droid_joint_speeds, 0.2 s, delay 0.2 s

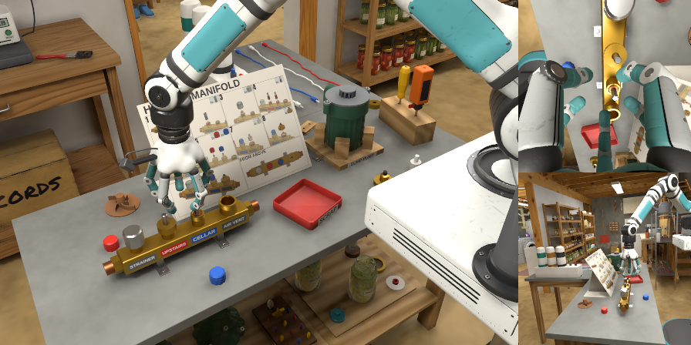R joints -41 42 93 0 42 95, 509 392 176, 4 3 -100, 58 -81 -1, 59, tips 0 -38 146, 36 -12 146, 22 30 146, -22 31 146, -35 -11 146. Torso joints 783. Base. Camera -231 634 783, 70 -41 -59, -53 -85 -4

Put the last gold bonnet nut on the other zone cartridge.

[0.04, -0.36, 0.74, 0.10, -1.05, -0.20, 0.62, 0.000, 0.000, 0.000, 0.000, 0.000, 0.000, 0.000, 0.000, 0.000, 0.000, 0.000, 0.000, 0.000, 0.000, 0.000, 0.000, 0.000, 0.000, 0.00]
